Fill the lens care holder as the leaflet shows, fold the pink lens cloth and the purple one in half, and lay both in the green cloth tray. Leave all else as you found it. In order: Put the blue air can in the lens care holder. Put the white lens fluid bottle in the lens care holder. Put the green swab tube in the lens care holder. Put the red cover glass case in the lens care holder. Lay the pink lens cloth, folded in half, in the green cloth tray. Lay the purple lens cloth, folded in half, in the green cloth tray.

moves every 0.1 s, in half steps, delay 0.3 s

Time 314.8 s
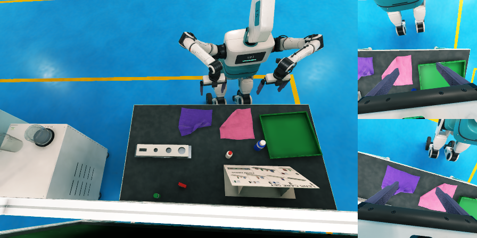C566 R533782421500600500600500509128e494724484 L625780417500600500600500510128e682726465

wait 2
R495498497499504497500
R490496494496512495500
R482492491494520491500
R474490488493526486500
R468488484492532483500e474516526
R461486480490540479500e473518530
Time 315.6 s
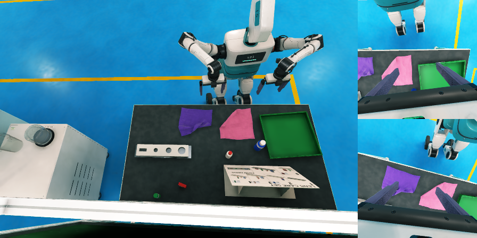C566 R532781420503600498600497503128e492726486 L625780417500600500600500510128e682726465

R456486476490546475500e467528533
R450486475492550469500e461538535
R443490473492556464500e458546535
R440494471493560460500e457556534
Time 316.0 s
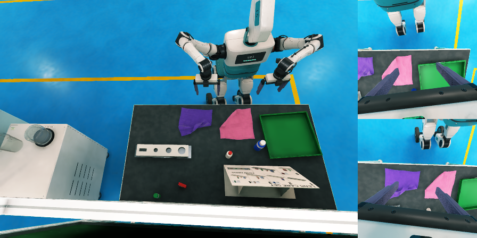C566 R525779417514599491597485481128e487729491 L625780417500600500600500510128e682726465

R438498467496560455500e459564531
R437504465499560450500e461570525
R442512461504562446500e463578517
R450520456508560439500e469584508
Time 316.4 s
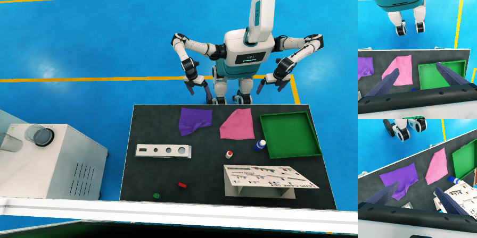C566 R512776410535589472568455443128e476743500 L625780417500600500600500510128e682726465

R460530448513556435500e475590498
R472536439517552433500e481592485
R489540431522546433500e489592469
R509542423524540432500e498590456
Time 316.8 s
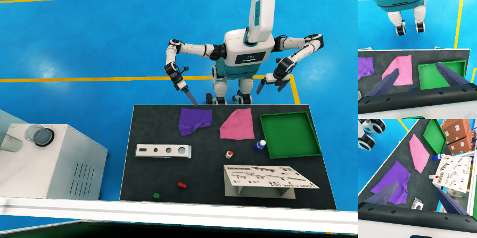C566 R501779403553573456519440422128e470756502 L625780417500600500600500510128e682726465

R528544416530534431500e505588444
R551538409533528433500e516570434
R577528402534522439500e526554419
R596522402537516445500e536544411
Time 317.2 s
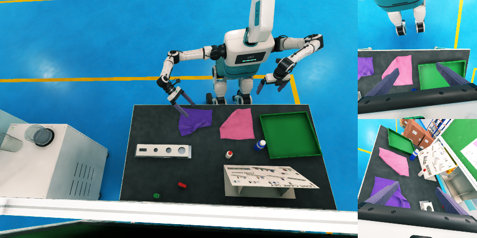C566 R499789386569546444457464417128e468782492 L625780417500600500600500510128e682726465

R614512404538512451500e544532409
R628504411539508458500e549512408
R637498419537504469500e556498412
R640496430533502481500e561484413
